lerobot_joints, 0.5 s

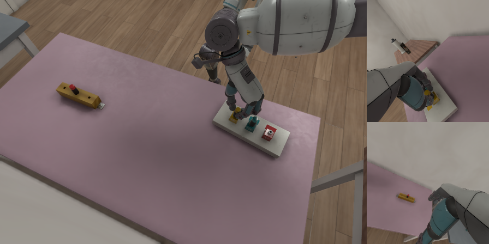R joints 105 64 -40 124 -106 102 -132, 625 -309 408, 0 0 -100, 100 0 0, 119, tips 21 -14 152, 30 130 154, 6 130 155. L joints 125 52 -111 117 67 -106 150, 641 317 81, 0 0 -100, -9 -100 0, 11, tips 22 -42 153, 34 -73 155, 9 -74 154. Torso joints 408. Camera 1023 396 648, -37 -29 -88, -60 80 -1
{"right_j1.pos": 104.8, "right_j2.pos": 64.1, "right_j3.pos": -40.1, "right_j4.pos": 123.6, "right_j5.pos": -106.3, "right_j6.pos": 101.8, "right_j7.pos": -131.6, "right_grip.pos": 100, "right_thumb_x.pos": 21.3, "right_thumb_y.pos": -13.6, "right_thumb_z.pos": 151.9, "right_index_x.pos": 29.9, "right_index_y.pos": 129.6, "right_index_z.pos": 153.6, "right_middle_x.pos": 5.7, "right_middle_y.pos": 130.3, "right_middle_z.pos": 154.5, "left_j1.pos": 125.1, "left_j2.pos": 52.5, "left_j3.pos": -110.7, "left_j4.pos": 117.2, "left_j5.pos": 67.0, "left_j6.pos": -106.4, "left_j7.pos": 149.6, "left_grip.pos": 9, "left_thumb_x.pos": 21.9, "left_thumb_y.pos": -42.3, "left_thumb_z.pos": 153.0, "left_index_x.pos": 33.8, "left_index_y.pos": -73.2, "left_index_z.pos": 154.9, "left_middle_x.pos": 8.8, "left_middle_y.pos": -73.5, "left_middle_z.pos": 154.0, "t1.pos": 408.2}

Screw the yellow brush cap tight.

{"right_j1.pos": 104.9, "right_j2.pos": 64.1, "right_j3.pos": -40.1, "right_j4.pos": 123.5, "right_j5.pos": -106.3, "right_j6.pos": 102.0, "right_j7.pos": -131.6, "right_grip.pos": 100, "right_thumb_x.pos": 21.2, "right_thumb_y.pos": -13.5, "right_thumb_z.pos": 151.9, "right_index_x.pos": 30.0, "right_index_y.pos": 129.5, "right_index_z.pos": 153.6, "right_middle_x.pos": 5.7, "right_middle_y.pos": 130.2, "right_middle_z.pos": 154.5, "left_j1.pos": 128.5, "left_j2.pos": 65.6, "left_j3.pos": -115.8, "left_j4.pos": 128.3, "left_j5.pos": 43.8, "left_j6.pos": -80.9, "left_j7.pos": 104.9, "left_grip.pos": 0, "left_thumb_x.pos": 23.1, "left_thumb_y.pos": -60.0, "left_thumb_z.pos": 147.5, "left_index_x.pos": 31.8, "left_index_y.pos": -63.6, "left_index_z.pos": 151.3, "left_middle_x.pos": 8.2, "left_middle_y.pos": -66.0, "left_middle_z.pos": 150.7, "t1.pos": 407.4}
